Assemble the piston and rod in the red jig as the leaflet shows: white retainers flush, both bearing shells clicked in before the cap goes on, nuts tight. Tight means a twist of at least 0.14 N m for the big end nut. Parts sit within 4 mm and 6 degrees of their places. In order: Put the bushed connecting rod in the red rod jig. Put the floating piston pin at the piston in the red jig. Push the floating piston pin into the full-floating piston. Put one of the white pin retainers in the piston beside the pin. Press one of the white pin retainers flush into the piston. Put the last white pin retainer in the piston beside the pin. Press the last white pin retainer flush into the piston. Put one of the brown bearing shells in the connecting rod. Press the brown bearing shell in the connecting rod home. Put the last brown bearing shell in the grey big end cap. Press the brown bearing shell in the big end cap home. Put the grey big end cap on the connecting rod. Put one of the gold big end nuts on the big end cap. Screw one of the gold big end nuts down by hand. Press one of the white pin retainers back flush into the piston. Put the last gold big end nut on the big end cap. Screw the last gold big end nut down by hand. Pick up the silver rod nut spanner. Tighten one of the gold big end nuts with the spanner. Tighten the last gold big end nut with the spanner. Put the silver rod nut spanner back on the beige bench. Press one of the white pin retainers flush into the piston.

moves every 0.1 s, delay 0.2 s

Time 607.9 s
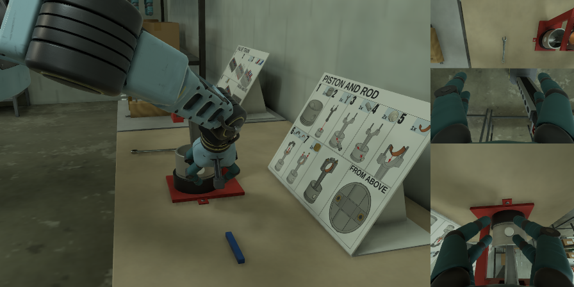C519 R499583441488576564402499482036t519474631i519526631m481526631r481474631e470508347 L448498532500600500523500403111t519566631i519434631m481434631r481566631e382476554

hold
hold
R500499500
R500499500
hold
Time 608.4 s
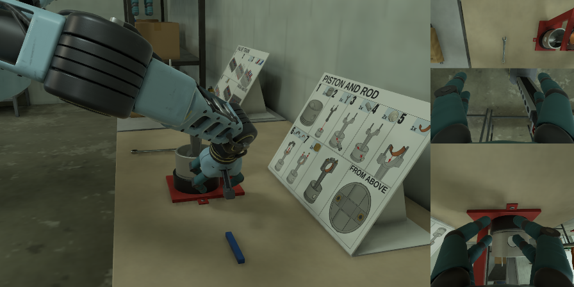C519 R500588444484574565403500476036t519474631i519526631m481526631r481474631e471513351 L448498533500600500523500403111t519566631i519434631m481434631r481566631e382476554

hold
hold
R499499500
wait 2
R500499500
R500499501
R499499502
R499499504
